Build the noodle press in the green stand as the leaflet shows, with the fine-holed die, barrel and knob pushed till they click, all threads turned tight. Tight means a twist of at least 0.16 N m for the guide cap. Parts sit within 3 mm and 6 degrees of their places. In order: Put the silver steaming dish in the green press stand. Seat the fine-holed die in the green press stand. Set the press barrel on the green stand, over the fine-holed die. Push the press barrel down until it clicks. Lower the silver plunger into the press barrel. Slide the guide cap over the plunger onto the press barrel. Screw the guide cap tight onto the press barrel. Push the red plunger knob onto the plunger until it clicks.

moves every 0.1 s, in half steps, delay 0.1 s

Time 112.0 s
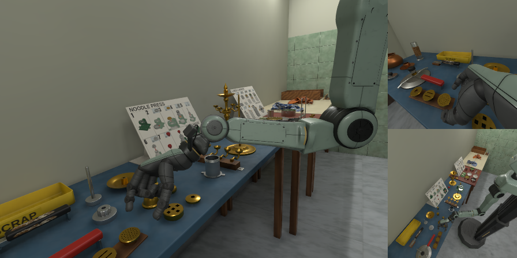C514 R464573356471574440410500544041t519515649i520597650m508553590r487548580e594536378

R473532483t500501500i500499500m500499500r500499500
R479530480t500504500i500495500m500499500r500500499
R485524481t500498500i500501500m500500501r500500501
R492520485t500499500
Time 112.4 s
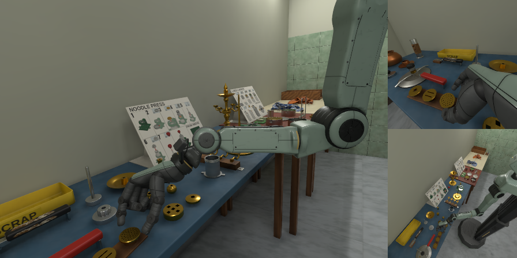C514 R458580352471574440410500544035t519519649i520593650m508552589r487548579e589536378

R494514490
R496508495
hold
hold
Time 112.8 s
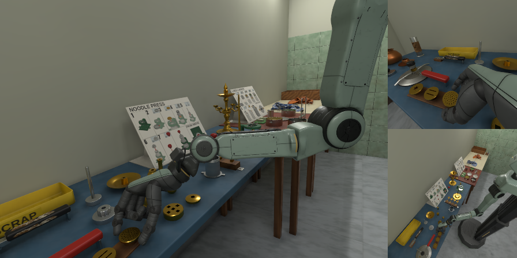C514 R457583350471574440410500544037t519517649i520594650m508552590r487548580e588536377

hold
Rt500504500i500496500
Rt500505500i500495500
Rt500505500i500495500
Rt500504500i500495500
Rt500504500i500495500
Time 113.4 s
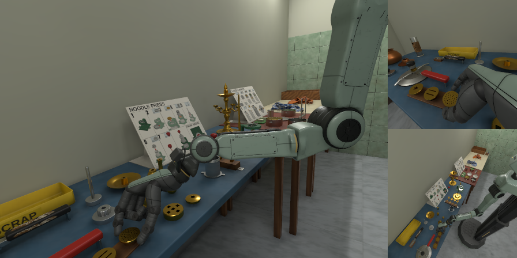C514 R457583350471574440410500544030t520522649i520590650m508552590r487548580e588536377

Rt500504500i500495500
Rt500501500i500498500r500500499
Rt500505499i500495499m500500498r500500498
Rt501507498i501492498m500499496r500500496
Rt501507499
Rt501509499i501492499m500500496r500500496
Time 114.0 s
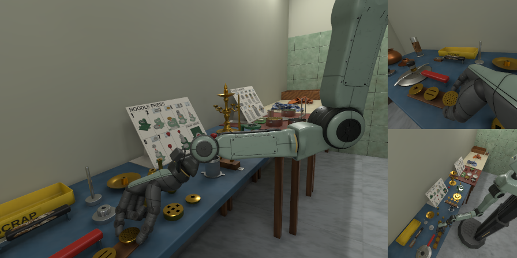C514 R457583350471574440410500544026t519524648i520586650m508552587r487548577e588536377

Rm500500496r500500497
Rm500500496r500500497
Rt500508499m500500496r500501497
hold
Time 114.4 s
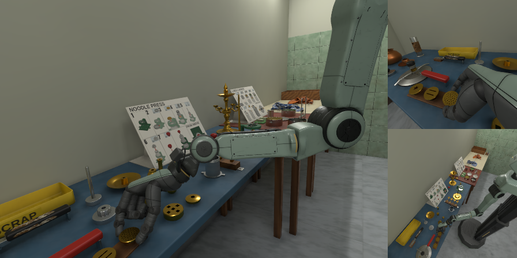C514 R457583350471574440410500544026t520524649i520587650m508552582r487548573e588536377

R500492500m500500496r500501497
R500480500
R506468515m500501497r500501497
R517456544501502498500
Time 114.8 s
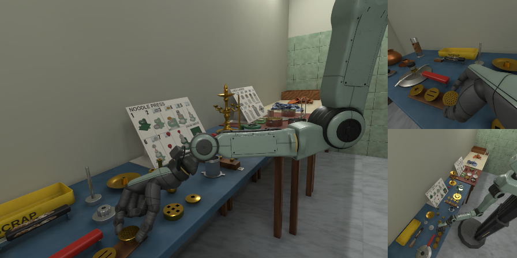C514 R457580350470574440410500544026t519524649i520586650m508552578r486550570e589536377

R525448571501504498500
R531452585501504498500m500501499r500502498
R533458591501502498500
R533460591501500498500
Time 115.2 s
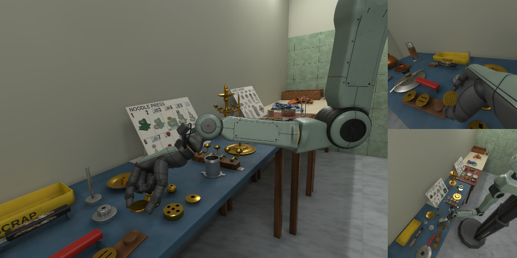C514 R463569366470575441412501547026t519524649i520586650m508553576r486552568e595536379

R534462592502500496500
R534462593502502496500
R534462593
R534464593501502498500
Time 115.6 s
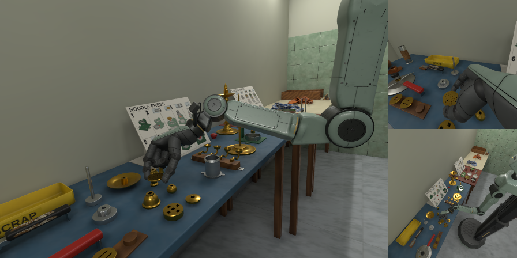C514 R471561387470576442412502548027t519524649i520586650m508554576r486552567e596536380

R533464595502502496500
R533464595
R535466594502502496500
R535468594
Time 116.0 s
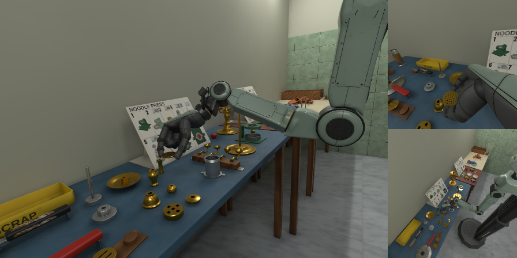C514 R479553407470577443413503549027t519524649i520586650m508554576r486552567e592536383

R535468594501504498500
R536468597501504498500
R536470597502504496500
R537472595502504496500
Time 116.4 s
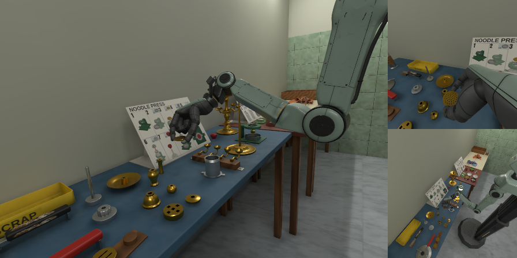C514 R487546428469577445414503552027t519524649i520586650m508554576r486552567e588535391

R539474596501506498500
R539474596499506497500
R542476595500506496500
R542478594501508498500
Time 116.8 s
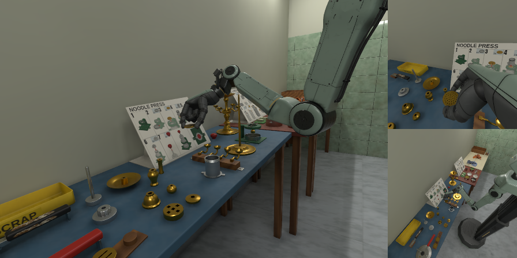C514 R496540449468578446417505555027t519524649i520586650m508554576r486552567e584532403

R543480592501510498500
R547482594501512498500
R548486592501512498500
R551488591503514499500
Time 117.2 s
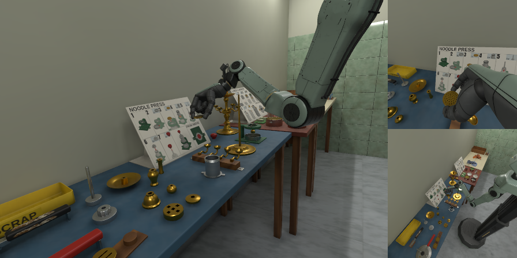C514 R506536470465578449422505562027t519524649i520586650m508554576r486552567e585528414

R553492590502516501500
R557498588500518500500
R561502585500520500500
R565508581502522501500
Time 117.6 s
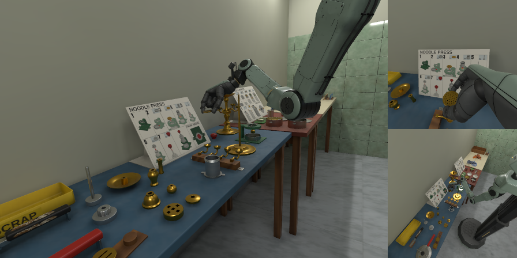C514 R518535490458578453430505571027t519524649i520586650m508554576r486552567e589525423

R570514577502524501500
R573518571502526501500
R576522566501528503500
R578530561501528503500
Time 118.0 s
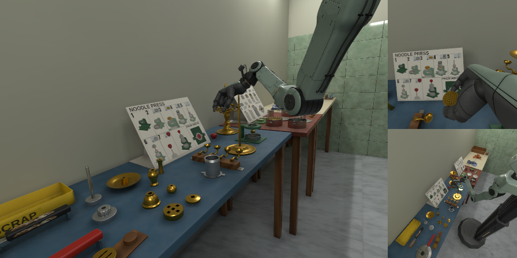C514 R534538507449577462444504583027t519524649i520586650m508554576r486552567e595524425

R581534556501528503500
R584536550501528503500
R585540544503528504500
R586544538503528504500
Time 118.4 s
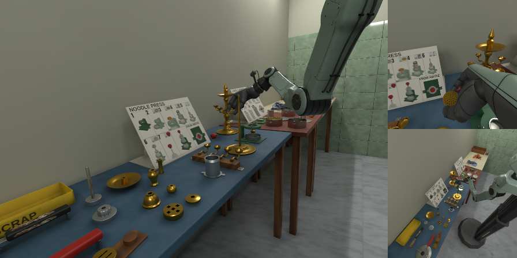C514 R552546520440576474463503593027t519524649i520586650m508554576r486552567e602525424

R588546532503528504500
R588546530501526503500
R581544523502522501500
R566538513502516501500
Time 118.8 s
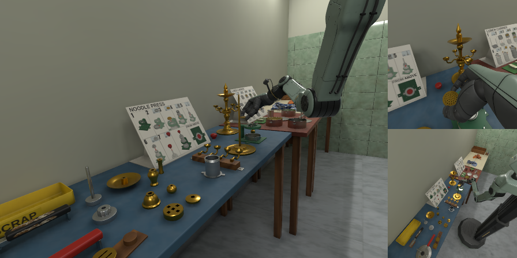C514 R572556528434574487482501598027t519524649i520586650m508554576r486552567e607526421

R543526505500510500500
R517512502501504498500
hold
hold
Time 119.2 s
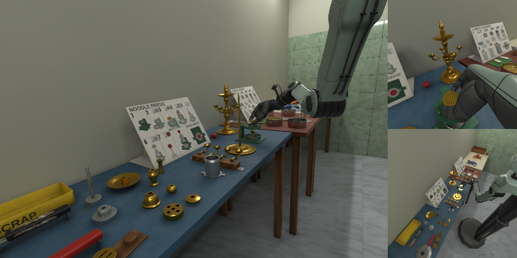C514 R580561529433574492488500599027t519524649i520586650m508554576r486552567e609527420

hold
hold
R498506499
R498514499499500502500
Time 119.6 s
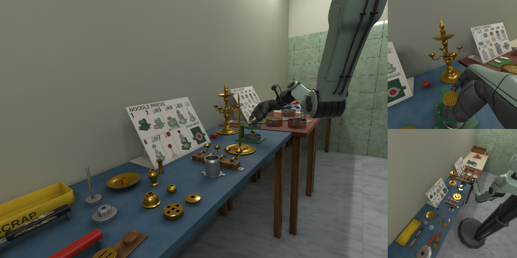C514 R579561529433574492488500599027t519524649i520586650m508554576r486552567e608527420

R498516499
R502514501
hold
hold
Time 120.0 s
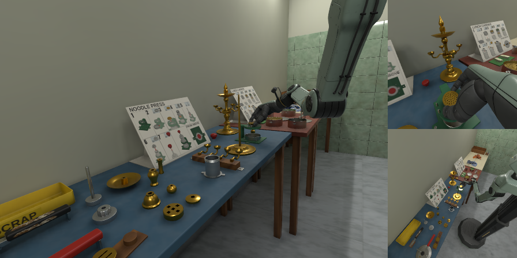C514 R579564529432573492488500599027t520524649i520586650m508554576r486552567e609527420

hold
R498502499t500504499i500496499
Rt500499500i500499500
Ri500501500
Rt500499500i500501500
